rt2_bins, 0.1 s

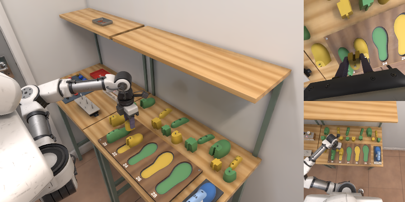R 613 134 102, 1 1 -100, -12 -99 -1, 34. Base. Camera 228 -512 765, 51 63 -59, 75 -66 -6

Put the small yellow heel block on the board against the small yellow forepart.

0 113 123 124 127 128 131 189 128 128 128
